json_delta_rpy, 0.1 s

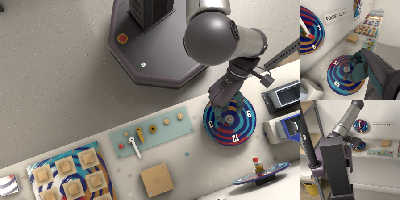R 469 -161 84, 57 -7 -82, -13 -99 0, 24, tips 15 19 124, 15 73 126, 6 43 74, -10 41 65, -22 39 59. Base. Camera 411 -420 1320, -10 8 -99, 61 79 1

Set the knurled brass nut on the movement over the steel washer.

{"arm": {"position": {"x": -1.2, "y": 0.7, "z": 3.4}, "grip": 0.23, "ring": {"ring_x": 0.0, "ring_y": -1.0, "ring_z": -0.5}}}
